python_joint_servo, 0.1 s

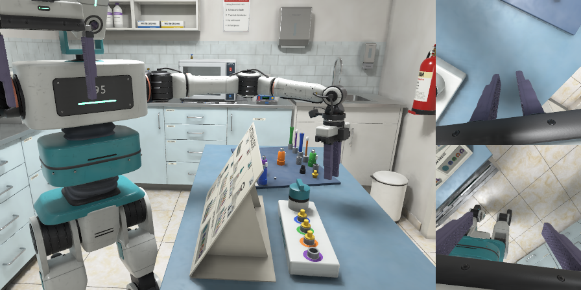R joints 125 34 -77 99 -53 115 -103, 345 -140 405, 0 0 -100, 0 -100 0, 128. L joints 91 69 -96 53 -86 82 -15, 486 624 99, 8 0 -100, -2 100 0, 30. Torso joints 395. Base. Camera 1002 -264 495, -75 59 -30, 62 79 1
right.servo_j([2.177, 0.588, -1.338, 1.721, -0.929, 2.004, -1.801])
right.gripper.move(0.128)
left.servo_j([1.596, 1.196, -1.668, 0.920, -1.495, 1.438, -0.263])
left.gripper.move(0.030)
torso.move(0.395)
base.move(0.000, 0.000, 0.000)

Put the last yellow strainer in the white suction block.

right.servo_j([2.177, 0.588, -1.338, 1.721, -0.929, 2.005, -1.800])
left.servo_j([1.588, 1.306, -1.657, 0.948, -1.497, 1.428, -0.305])
